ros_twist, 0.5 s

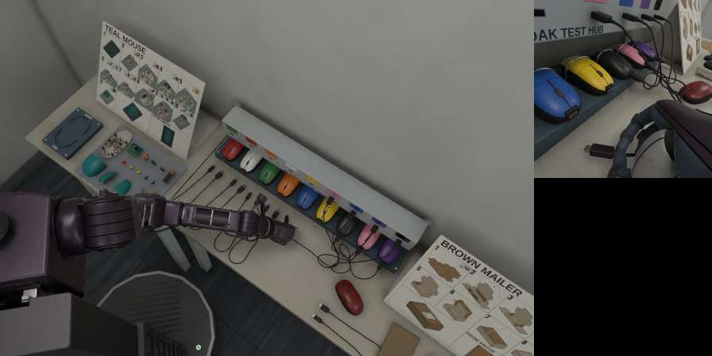R 174 -553 34, 40 -19 -90, -52 -85 -5, 0, tips 15 33 91, 17 44 92, 6 37 55, -8 35 49, -18 34 45. Base. Camera -248 -398 1293, 43 -9 -90, -16 -99 2

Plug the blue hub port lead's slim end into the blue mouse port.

twist: {linear: {x: 0.031, y: -0.033, z: 0.001}, angular: {x: 0.01, y: -0.01, z: -0.40}}
gripper: {position: 0.000}
thumb: {thumb_x: -0.002, thumb_y: -0.004, thumb_z: 0.002}
index: {index_x: 0.000, index_y: 0.000, index_z: 0.000}
middle: {middle_x: 0.000, middle_y: 0.002, middle_z: -0.002}
ring: {ring_x: 0.000, ring_y: 0.000, ring_z: 0.000}
little: {little_x: -0.001, little_y: 0.002, little_z: -0.003}
cmd_vel: {linear: {x: 0.000, y: 0.000}, angular: {z: 0.000}}
